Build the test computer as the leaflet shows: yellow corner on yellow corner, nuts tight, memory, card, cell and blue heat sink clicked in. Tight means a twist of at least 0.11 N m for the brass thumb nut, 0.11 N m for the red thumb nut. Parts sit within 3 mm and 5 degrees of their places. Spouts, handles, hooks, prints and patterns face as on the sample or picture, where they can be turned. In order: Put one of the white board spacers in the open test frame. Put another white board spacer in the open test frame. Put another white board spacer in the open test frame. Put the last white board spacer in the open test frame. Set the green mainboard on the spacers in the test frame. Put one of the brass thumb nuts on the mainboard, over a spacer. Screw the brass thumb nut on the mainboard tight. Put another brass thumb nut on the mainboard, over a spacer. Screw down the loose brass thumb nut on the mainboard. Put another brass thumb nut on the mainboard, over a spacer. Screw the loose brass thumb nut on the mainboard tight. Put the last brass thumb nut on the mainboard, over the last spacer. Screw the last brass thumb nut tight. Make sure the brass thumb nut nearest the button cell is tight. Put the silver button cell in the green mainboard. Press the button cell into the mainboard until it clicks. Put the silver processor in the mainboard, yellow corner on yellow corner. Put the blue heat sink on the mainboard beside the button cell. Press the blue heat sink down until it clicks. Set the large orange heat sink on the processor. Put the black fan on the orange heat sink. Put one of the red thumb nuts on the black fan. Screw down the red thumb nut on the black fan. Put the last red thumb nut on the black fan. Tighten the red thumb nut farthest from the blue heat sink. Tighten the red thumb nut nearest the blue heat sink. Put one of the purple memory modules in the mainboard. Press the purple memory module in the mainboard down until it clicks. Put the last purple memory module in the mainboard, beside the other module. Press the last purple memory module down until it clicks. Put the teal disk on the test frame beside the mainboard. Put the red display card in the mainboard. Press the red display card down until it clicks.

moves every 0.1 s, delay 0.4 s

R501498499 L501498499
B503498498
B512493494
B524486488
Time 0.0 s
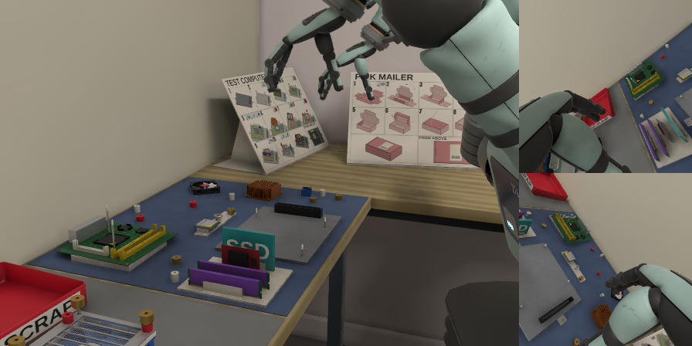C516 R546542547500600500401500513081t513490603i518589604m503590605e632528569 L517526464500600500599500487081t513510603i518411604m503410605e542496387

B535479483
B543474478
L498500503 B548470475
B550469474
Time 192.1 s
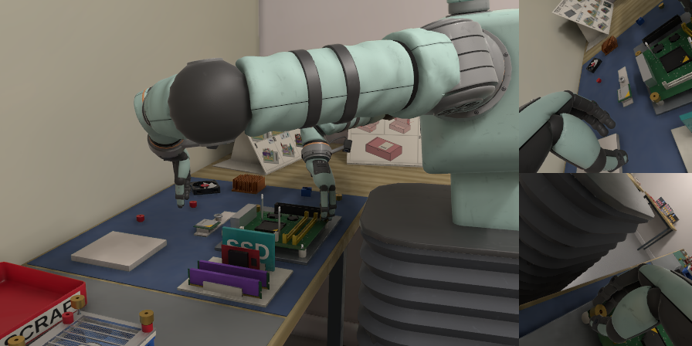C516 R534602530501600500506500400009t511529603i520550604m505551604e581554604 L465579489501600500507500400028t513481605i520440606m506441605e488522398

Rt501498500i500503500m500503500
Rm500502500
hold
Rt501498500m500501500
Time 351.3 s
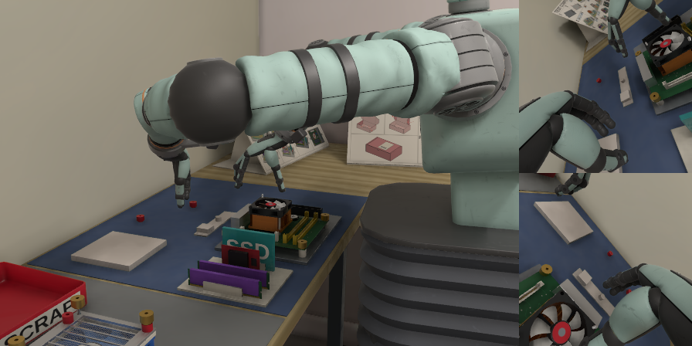C516 R500585525499600501405499532081t513493604i520586606m505586605e537527589 L465579489501600500507500400028t513481605i520440606m506441605e488522398

R465507542499481499500t500512500i500490500m500488500
R464508543500479500500t500511500i500490500m500488500
R463508542500478501500t499512500i500490500m501488500e518492514
R464507541499478501500t499513500i500490500m501488500e510491508
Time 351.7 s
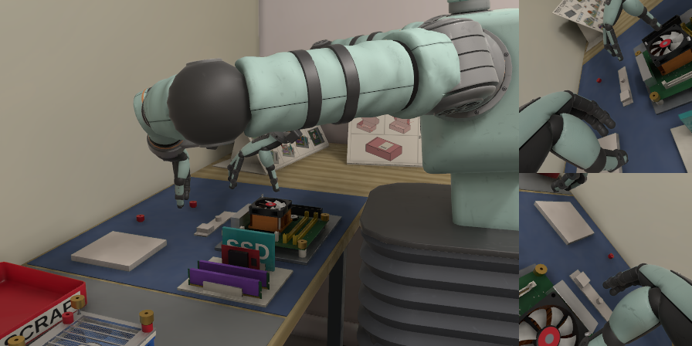C516 R493586532500600501402500521075t513496605i520583606m505583605e544527595 L465579489501600500507500400028t513481605i520440606m506441605e488522398

R464507541499479501500t500512500i500490500m500488500e501493502
R464509541500481501500t500505500i500490500m500495500
R467510537500485501500t500503500i500494500m500495500
R474513530500488501500t500499500i500498500m500499500
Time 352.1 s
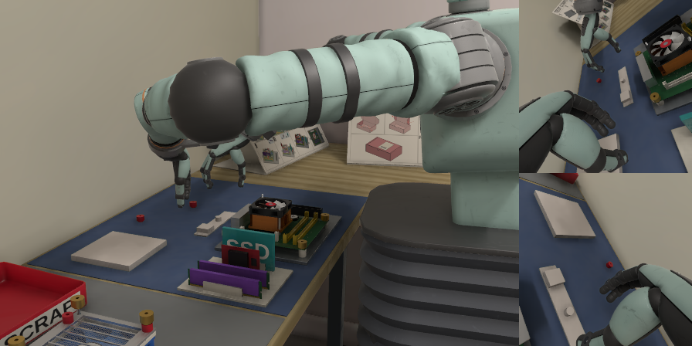C516 R475591552501600500401501484043t512512605i520569606m506566605e552524601 L465579489500600500507500400028t513481605i520440606m506441605e488522398

R484515519500492501500t500504499i500498499m500496499
R493515509500496501500t500502500m500499500
R498508503t500502500i500497500m500499500
Rt500505499i500496499m500497499
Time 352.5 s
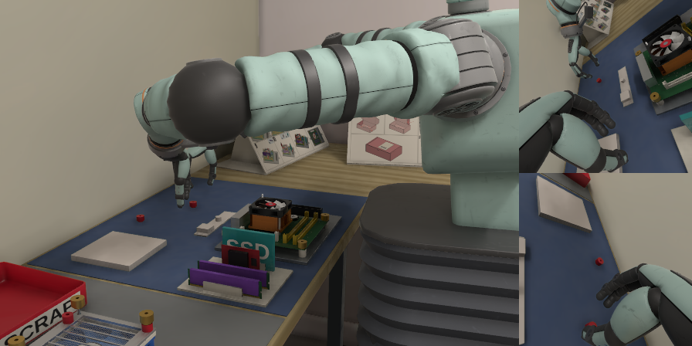C516 R462596566501600500406501465033t513516605i520562606m506561605e548525599 L465579489501600500507500400028t513481605i520440606m506441605e488522398

Rt500501500i500500501m500501500
Ri500501500m500501500
hold
hold
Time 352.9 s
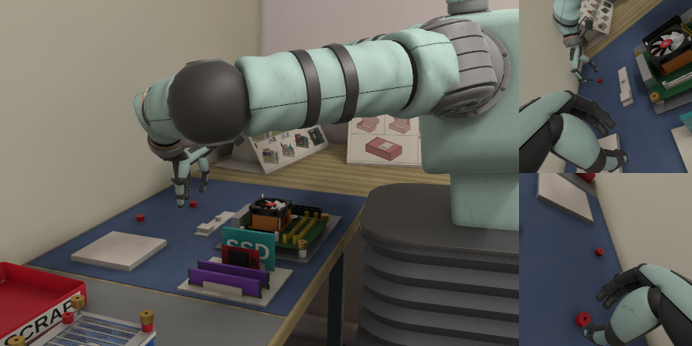C516 R460601569500600499408500461028t513519604i520559605m505559605e547529597 L465579489500600500507500400028t513481605i520440606m506441605e488522398

hold
R501498499
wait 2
R501505499
R502512499
R502513499
R502511499
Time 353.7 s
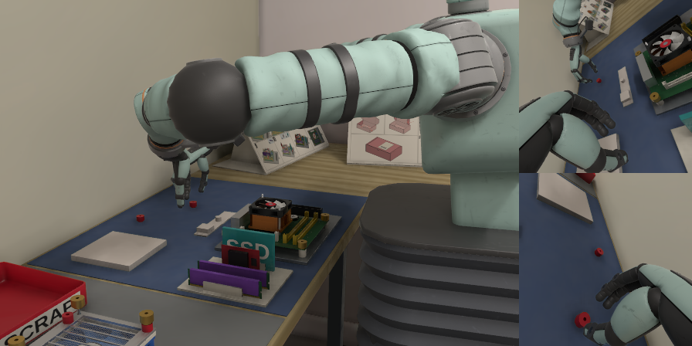C516 R460601569500600500408500461028t513519604i520560605m506560605e546529597 L465579489501600500507500400028t513481605i520440606m506441605e488522398

R501508499
R501506499
hold
R502499499
